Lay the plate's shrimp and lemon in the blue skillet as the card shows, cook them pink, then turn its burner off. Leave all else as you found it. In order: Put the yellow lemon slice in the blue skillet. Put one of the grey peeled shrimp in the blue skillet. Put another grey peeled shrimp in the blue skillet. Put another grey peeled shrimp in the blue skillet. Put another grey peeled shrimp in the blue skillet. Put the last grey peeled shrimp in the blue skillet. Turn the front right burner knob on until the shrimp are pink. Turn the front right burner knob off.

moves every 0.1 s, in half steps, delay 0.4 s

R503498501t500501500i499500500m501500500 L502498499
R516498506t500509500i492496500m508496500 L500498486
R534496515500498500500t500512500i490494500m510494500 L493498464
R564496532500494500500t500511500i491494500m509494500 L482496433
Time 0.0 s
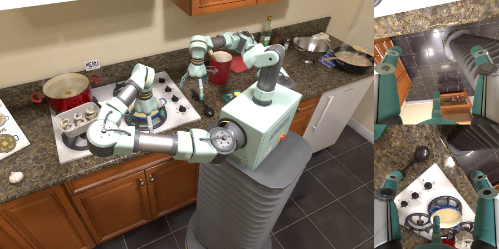C544 R514701528500600500432500427142t500418647i571541647m429541647e574654563 L461693452500600500568500574142t500582647i571459647m429459647e440645386

R589494546500488500500t500508499i491495499m509495499 L473496402
R608494558500482500500t500506500i491495500m509495500 L466496381
R618494561500478500500t500505500i491495500m509495500 L464498370
R622496563500476500500t500506500i490494500m510494500 L460498368
R623496565500476500500t500507500i490494500m510494500 L461498370
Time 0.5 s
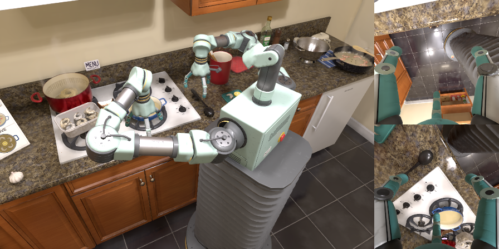C544 R520701531500600500433500425123t500431647i560535647m440535647e578654565 L459693445500600500568500574142t500582647i571459647m429459647e441645380

R621496566500476500500t500508500i490494500m510494500 L462498379
R621494566500476500500t500508500i490494500m510494500 L468498391
R623494565502476499500t500508500i490494500m510494500 L474498411
R623496565502476499500t500508500i490494500m510494500 L480498431
R620496564501480497500t500508500i490494500m510494500 L487498456
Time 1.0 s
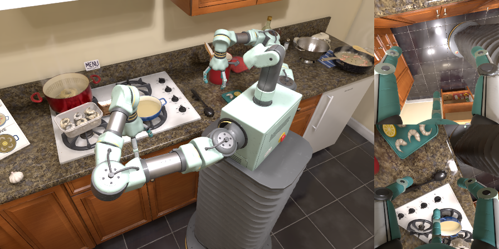C544 R544700544499600500446499416094t500441647i546526647m454526647e607654568 L450693419500600501568499574142t500582647i571459647m429459647e450651353

R615496565499486498500t500511500i495497500m505497500 L493498476
R605496557499492498500t500512500i496498500m504498500
R593496549t500512500
R572496536t500503499i492496498m508496498
R554496527t500511496i482490493m518490493
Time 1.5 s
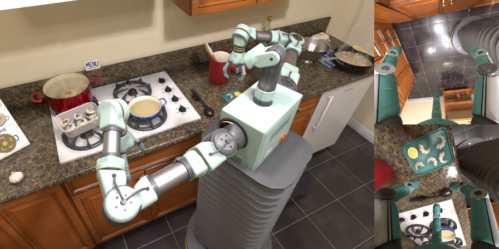C544 R570700557500600500460500408063t500453647i531518647m469518647e636656562 L445693403500600500568499573142t500582647i571459647m429459647e459659339

R533496517t500502500i501500500m499500500
R517498508
hold
hold
hold
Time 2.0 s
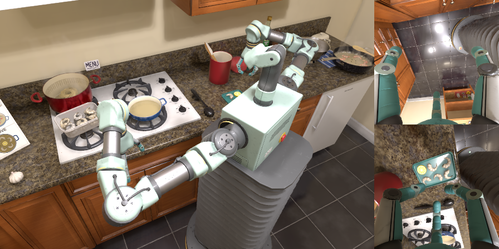C544 R586699566500600499462499407035t500469645i519511644m481511643e652660554 L445693402500600500568500574142t500582647i571459647m429459647e459659338

hold
hold
R503496498 L503496498
L503494498
R503494498
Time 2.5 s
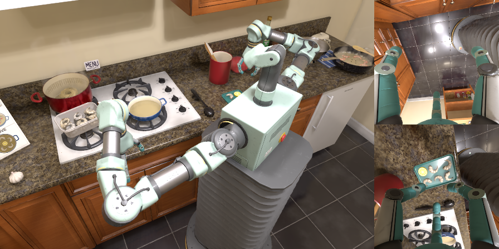C544 R587699567500600500462500407050t500467647i528516647m472516647e653660553 L445693402500600500568500574142t500582647i571459647m429459647e459659339

R502496496 L502496496
hold
hold
hold
R500518507501484502500 L502498499
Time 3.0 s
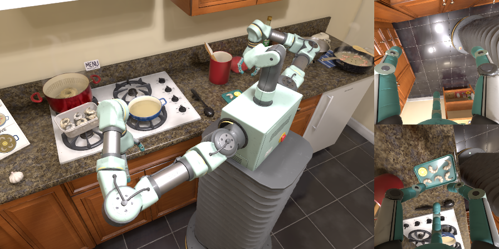C544 R587699567500600500462500407050t500467647i529516647m471516647e653660553 L445692402500600500568500574142t500582647i571459647m429459647e459659339

R497538517501466502500
R494552523500448500500
R492554524500438500500
R491552523500432500500
R493552522501428502500
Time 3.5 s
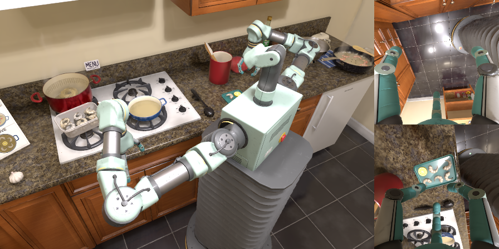C544 R587700567500600500466500406050t500467647i529516647m471516647e653660553 L445692402500600500568500574142t500582647i571459647m429459647e459659338

R493550522501428502500
R494550521501428502500
R494552521501428502500
R494554521501430502500
R492564524501436502500
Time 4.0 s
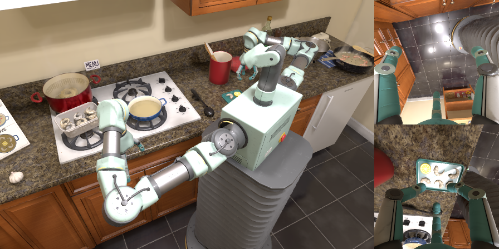C544 R585712572500600499511499401050t500467647i529516647m471516647e653662554 L445692402500600500568500574142t500582647i571459647m429459647e459659338

R492574527502448499500
R491580526502466499500e478508514
R493578522e478508514
R496564515501494502500e483508511
R498548508e488508508
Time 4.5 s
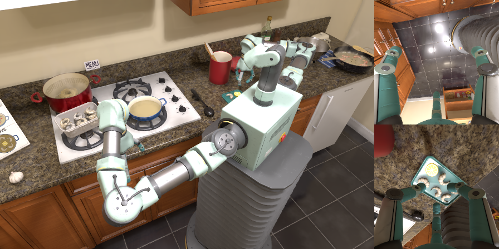C544 R584724577500600500557500418050t500467647i529516647m471516647e651664555 L445692402500600500568500574142t500582647i571459647m429459647e459659338

Re493504504
R500510500
hold
hold
hold
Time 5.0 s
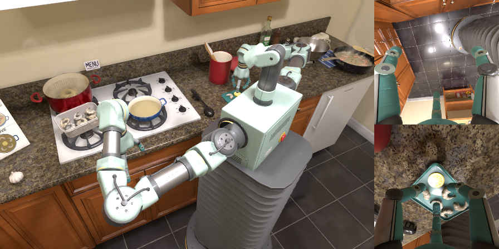C544 R582738581500600500566500425050t500467647i529516647m471516647e648666557 L445692402500600500568500574142t500582647i571459647m429459647e459659338

hold
R503504501t500505500i496498500m504498500
R503512505
R504520507499502498500t500505500i496498500m504498500
R504524509t500502499i497498499m503498499
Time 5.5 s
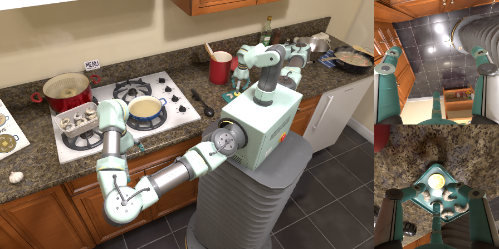C544 R582739581500600500566500425050t500467647i529516647m471516647e647666557 L445692402500600500568500574142t500582647i571459647m429459647e459659338

R503528505t500506498i492496497m508496497
R502532503t500502499i498499499m502499499
R503530501t500505499i494497498m506497498
R502526499t500497502i503502502m497502502
R500516493t500501500i498499500m502499500
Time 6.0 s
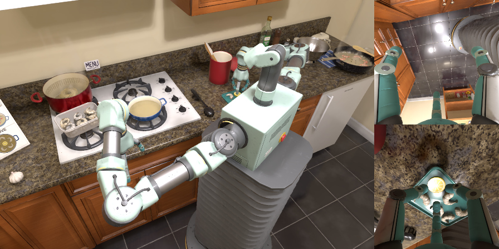C544 R583743583500600500566500425039t500473646i524514646m476514646e646667557 L445692402500600500568500574142t500582647i571459647m429459647e459659338

R497508488t500497501i503502502m496502502
R496502483i503502502m498501501
R494502484i505503503
R497502488
R500502493i504504502
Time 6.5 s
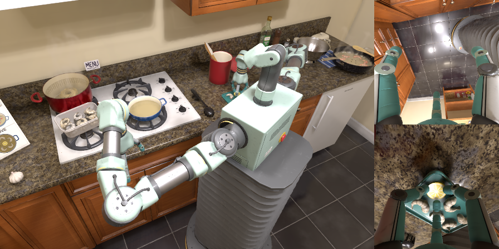C544 R583748583500600500565500424032t500475646i520511645m479512646e645668558 L445692402500600500568500573142t500582647i571459647m429459647e459659338

R502498496
R504492499i503505502
hold
R503492501i503504502
Ri501502501
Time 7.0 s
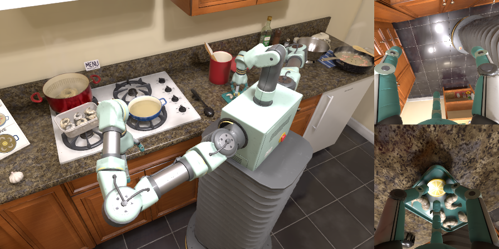C544 R581748581501600500566500424036t500473646i523511646m477513647e645668558 L445692402500600500568500574142t500582647i571459647m429459647e459659338

Ri499499499
R502496499i498497499
Ri498497499
hold
hold
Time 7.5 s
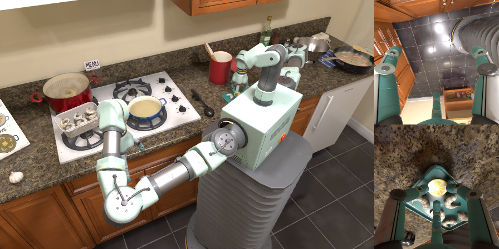C544 R582747581500600500566499424040t500473646i526516648m477513647e645668558 L445692402500600500568500573142t500582647i571459647m429459647e459659338

R503506498501506502500t500493500i505503500m494504500
R506514498503514501500
R506518498503516501500
R504516499500516500500m497501500
R502510499
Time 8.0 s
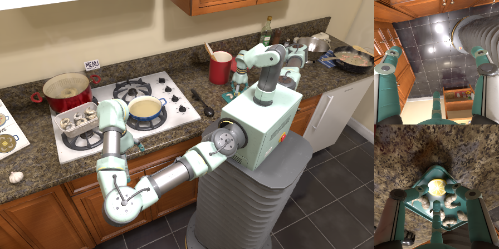C544 R582747581500600500565500424038t500473646i524513647m477513647e645668558 L445692402500600500568500574142t500582647i571459647m429459647e459659338

hold
hold
Ri501502500
hold
Ri501503501m498500501
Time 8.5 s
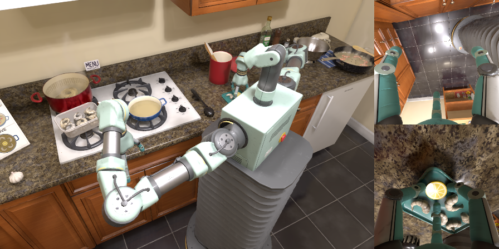C544 R582750581500600500558500419050t500466646i528515646m472517646e645669558 L445692402500600500568500574142t500582647i571459647m429459647e459659338

Rt500504501i497499501m503497501
R503502498
Rt500505500i496498500
Rt500501500i499500500m505497500
R502486499m505497500
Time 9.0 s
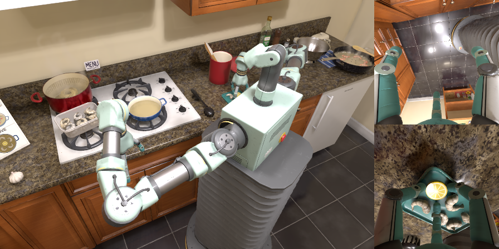C544 R582750581500600500558500418050t500467646i528516646m472517646e645669558 L445692402500600500568500574142t500582647i571459647m429459647e459659338

R502456499m505497500
R496416498500498500500m505497500
R488384493500496500500m505497500
R468374488500492500500m505497500
R441380480500486500500m505497500
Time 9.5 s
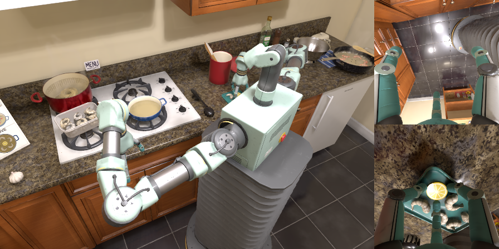C544 R582749581500600500558500418043t500469647i527516647m477513647e645669558 L445692402500600500568500574142t500582647i571459647m429459647e459659338

R410402474500482500500m505497500e426464533
R388430469500480500500m505497500e401462540
R373458465500482500500m505497500
R368478461500482500500m505497500
R368490461500482500500m505497500
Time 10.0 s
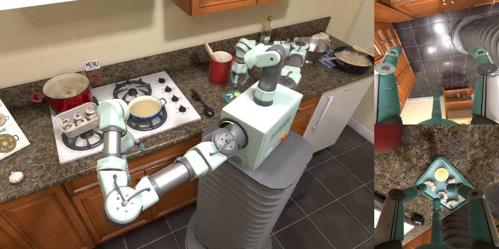C544 R576727579500600500562500421038t500469647i527516647m484509647e645664558 L445692402500600500568500574142t500582647i571459647m429459647e459659338

R372496460500482500500m505497500
R383498465501484502500m506497500
R401498470t500504499i496497499m504498498
R430498477501494502500t500507498i493495498m506497496
R462498487t500506500i496497500m502499500
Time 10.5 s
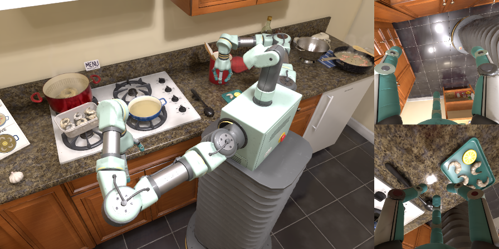C544 R549720573500600500572500431032t500469647i527516647m491505647e622658566 L445692402500600500568500573142t500582647i571459647m429459647e459659338

Rt500504500i497498500m500500501
R499498498t500503501i497499501
Rt500505500i496498500
Rt500505500i496498500
Rt500505500i496498500
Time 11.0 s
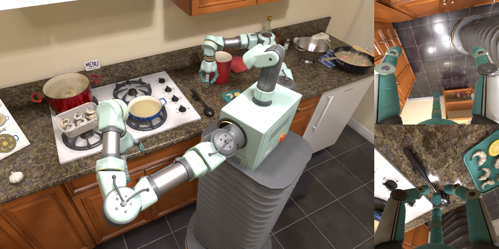C544 R532720568500600501576500435020t500476646i522512646m497502646e603657568 L445692402500600500568500573142t500582647i571459647m429459647e459659338

Rt500505500i496498500
Rt500505500i496498500
Rt500505500i496498500
Rt500505500i496498500
Rt500505500i496497500
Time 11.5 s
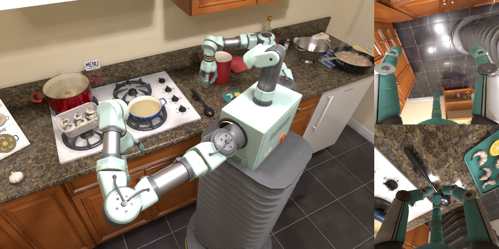C544 R532720568500600501576501435012t500482647i517510646m497502647e603658568 L445692402500600500568500574142t500582647i571459647m429459647e459659338

Rt500501500i498498500m496502500
R522498504500502500500t500490500i506503500m485508500
R549498513500508500500t500483499i514508500m478512500
R585498523498518501500t500480500i517510500m478512500
R612500531498530501500t500486500
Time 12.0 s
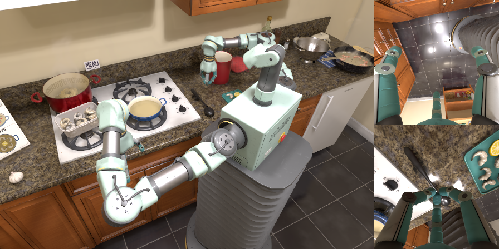C544 R532720568500600501576501435004t500489647i512507647m497503647e603658568 L445692402500600500568500574142t500582647i571459647m429459647e459659338

R630502536497538499500
R635504537499542498500
R635512537499542498500
R633520536500542500500
R624538535499536498500
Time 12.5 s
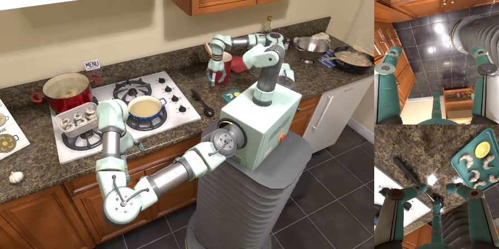C544 R545720571499600500568501427048t500468647i528516647m473516646e614658568 L445692402500600500568500574142t500582647i571459647m429459647e459660338

R612554531500528500500
R588566523500518500500
R563572515
R536564507
R518552502
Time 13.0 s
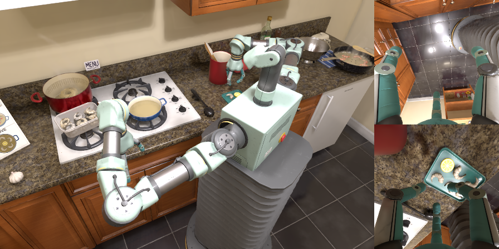C544 R572725579500600500545500411051t500467647i529517647m471517646e639662561 L445692402500600500568500574142t500582647i571459647m429459647e459659338

R507532500
hold
R502504499
hold
hold
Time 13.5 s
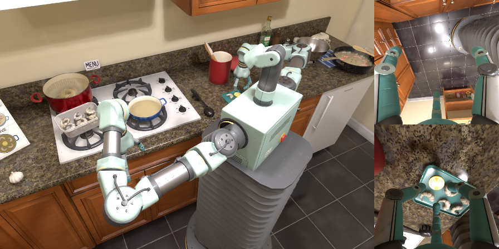C544 R583738582500600499540500408051t500466647i529517647m471517646e648667557 L445692402500600500568500574142t500582647i571459647m429459647e459659338

R501516497
R499534498501500497500
R501548497
R501550497
R501542497
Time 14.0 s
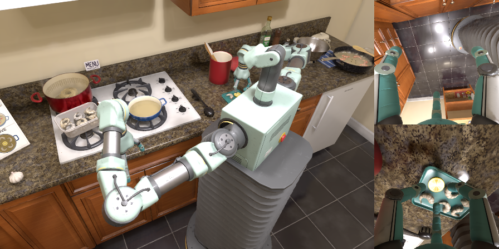C544 R583739582500600500540500408051t500466647i529517647m471517646e648667557 L445692402500600500568500573142t500582647i571459647m429459647e459659338

R501532497
R502518499
hold
hold
hold
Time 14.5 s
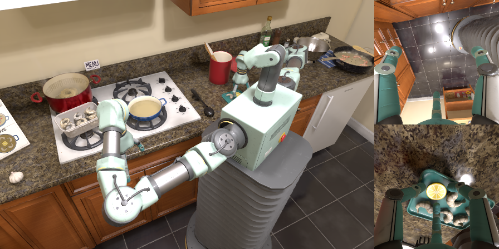C544 R583749581501600500540499408051t500466647i529517647m471517646e646669558 L445692402500600500568500574142t500582647i571459647m429459647e459659338

R502504499500500500500
Rm499500501
hold
hold
Rt500505500i496498500m503498501
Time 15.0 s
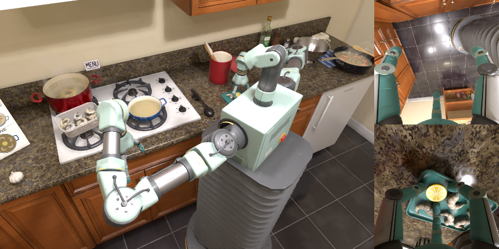C544 R583750581501600500539500408051t500467647i529517646m471517646e645670558 L445692402500600500568500574142t500582647i571459647m429459647e459659339

R503502501
Rt500505500m504498500
Rt500505500i496498500m504497500
R504502499t500505500i496498500m504497500
R504496499t500500499i501500500m504497500
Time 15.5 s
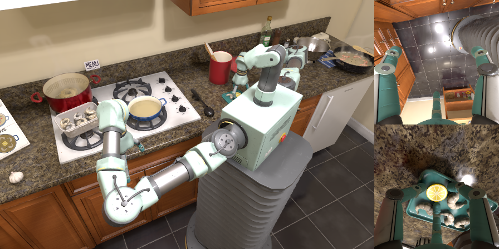C544 R583750581500600500539500408048t500469647i528516646m472516646e645670558 L445692402500600500568500574142t500582647i571459647m429459647e459659339

R504470499t500502499i498498499m502498499
R502436499t500505498i494496498m505497498
R492398496500496500500e504472499
R479376490500492500500e493466504 Le500496500
R453376483500482500500
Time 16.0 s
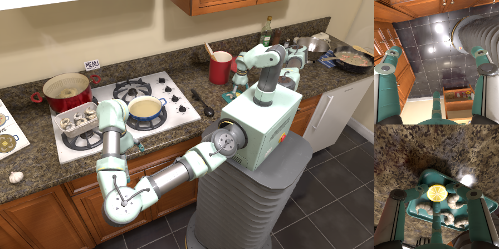C544 R583750581500600500539500408042t500472647i526515647m475514647e646670558 L445692402500600500568500574142t500582647i571459647m429459647e459659338

R424390476500476500500
R398418470500470500500i495497498
R378444466499470498500
R369468462500470500500
R365484460500470500500e371478533
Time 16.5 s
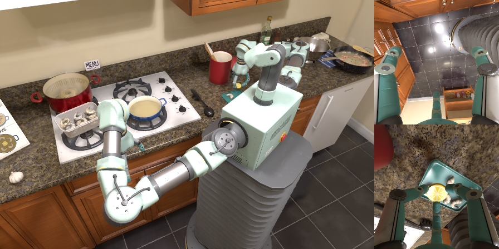C544 R578729580500600500545500411040t500473646i525514646m476514646e646665558 L445692402500600500568500574142t500582647i571459647m429459647e459659338

R370494460498470501500
R376496462498472501500
R393498466498480501500
R412498472501486502500
R444498482
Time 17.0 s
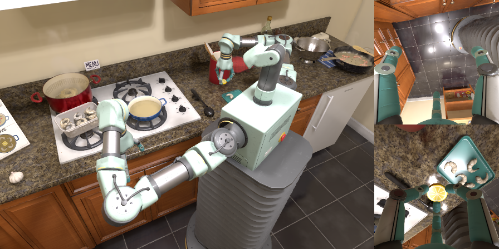C544 R552720574501600500563500422040t500473646i524514646m476514646e625660566 L445692402500600500568500573142t500582647i571459647m429459647e459659338

hold
hold
hold
Rm505498499
hold
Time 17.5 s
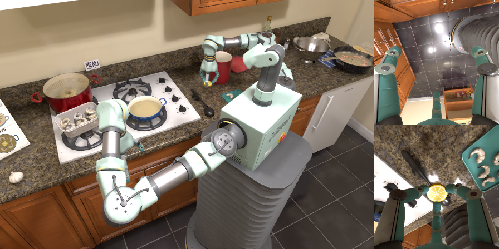C544 R533720568501600500572500431040t500473646i524514646m476514646e604658568 L445692402500600500568500573142t500582647i571459647m429459647e459659338

hold
hold
R503498501
hold
hold
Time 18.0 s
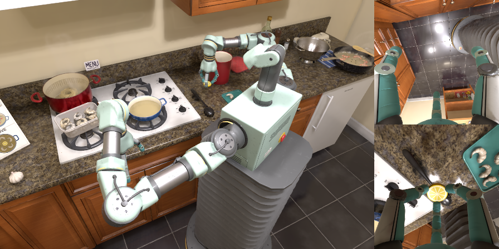C544 R532720568500600500572500431040t500473646i525514646m476514647e603658568 L445692402500600500568500574142t500582647i571459647m429459647e459659338

B500503499
R503498501 B502511497
B504522495
B506534492
B507545490
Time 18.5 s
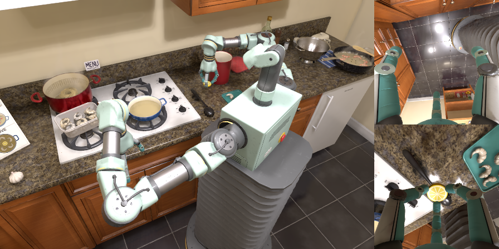C544 R532720568500600500572500431039t500473646i525515646m476514647e603658568 L445692402500600500568500574142t500582647i571459647m429459647e459659338

B508553488
B509558487
B510560486
B510559486
B509555487
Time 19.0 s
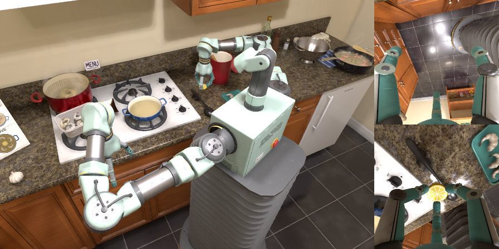C544 R523720560500600500570500429039t500473646i525515646m476514647e595658560 L432692396500600500570500572142t500582647i571459647m429459647e447660333

B508550489
B507542490
B505532492
B503521495
Ri496496498m505498497
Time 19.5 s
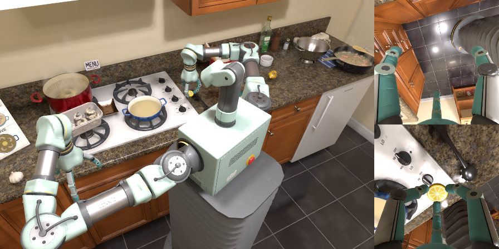C544 R504720543500600500567500426039t500473646i525515646m476514647e577658540 L405693384501600500573500568142t500582647i571459647m429459647e417659320

hold
hold
hold
hold
hold
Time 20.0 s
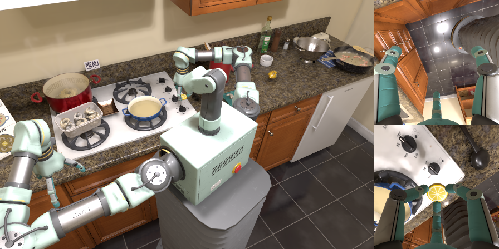C544 R497720536501600500565500424039t500473646i525514646m477514646e568658530 L394693379501600500574499567142t500582647i571459647m429459647e403659315

hold
hold
Ri494497498m503497499
hold
hold
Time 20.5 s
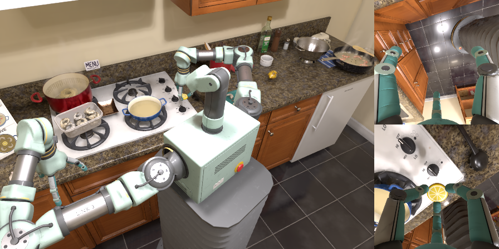C544 R498720537500600500565500424039t500473646i525514646m477515645e568658531 L395692380500600500574500567142t500582647i571459647m429459647e403659315

hold
hold
E498500
E482496
E453489
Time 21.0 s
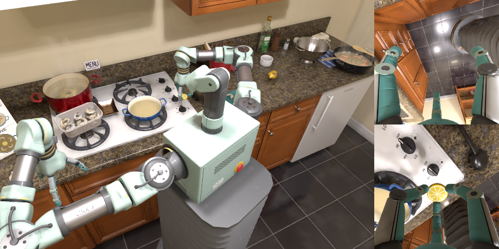C544 R498720537500600500565500424039t500473646i525514646m476514646e568658530 L395692380500600500574500567142t500582647i571459647m429459647e403659315

E418481
E389475
E375472
E379473
E401478
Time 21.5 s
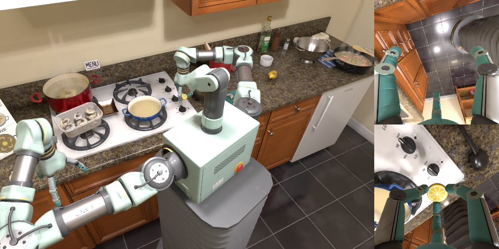C544 R498720537500600500565500424039t500473646i525514646m476514646e568658530 L395692380500600500574500567142t500582647i571459647m429459647e403659315

E436486
hold
hold
hold
hold
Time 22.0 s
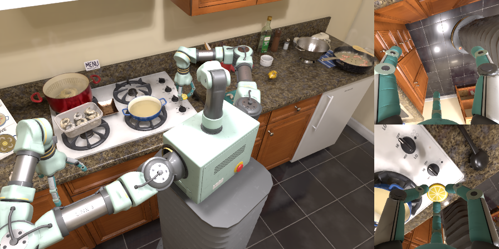C544 R498720537500600500565500424039t500473646i525514646m476514646e568658530 L395692380500600500574500567142t500582647i571459647m429459647e403659315

hold
hold
R475498493500496500500
R441498487500488500500
R404500480500478500500
